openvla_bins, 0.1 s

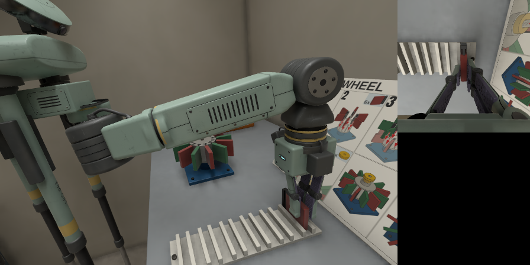R 204 148 376, 14 93 34, 97 -20 16, 11. Base. Camera 349, -14 -93 -34

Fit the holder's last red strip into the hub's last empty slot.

128 125 127 128 128 128 0 128 128 128
